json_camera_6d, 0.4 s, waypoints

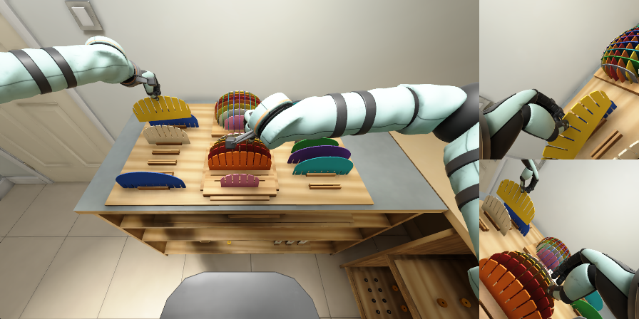R 26 -66 488, -5 46 89, -14 -88 45, 10, tips 12 27 104, 18 50 105, 3 49 106. L -280 -209 588, 0 52 85, 0 85 -52, 0, tips 15 -36 102, 17 -46 102, 5 -44 100. Base. Head 0 45. Camera 1370, 0 -62 -78
{"right": {"position": [0.026, -0.066, 0.488], "rotation": [-0.989, 0.098, -0.109, -0.137, -0.884, 0.446], "gripper": 0.010, "thumb": [0.012, 0.027, 0.104], "index": [0.018, 0.050, 0.105], "middle": [0.003, 0.049, 0.106]}, "left": {"position": [-0.280, -0.209, 0.588], "rotation": [1.000, -0.002, -0.002, 0.000, 0.853, -0.523], "gripper": 0.000, "thumb": [0.015, -0.036, 0.102], "index": [0.017, -0.046, 0.102], "middle": [0.005, -0.044, 0.100]}, "base": [0.000, 0.000, 0.000], "head": [0.001, 0.777]}

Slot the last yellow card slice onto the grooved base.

{"right": {"position": [0.124, -0.102, 0.521], "rotation": [-0.996, 0.058, -0.071, -0.085, -0.875, 0.476], "gripper": 0.010, "thumb": [0.012, 0.028, 0.104], "index": [0.018, 0.050, 0.105], "middle": [0.003, 0.049, 0.106]}, "left": {"position": [-0.220, -0.213, 0.514], "rotation": [1.000, 0.012, -0.024, -0.023, 0.852, -0.522], "gripper": 0.000, "thumb": [0.016, -0.049, 0.095], "index": [0.017, -0.038, 0.099], "middle": [0.004, -0.038, 0.097]}, "base": [0.000, 0.000, 0.000], "head": [-0.001, 0.776]}
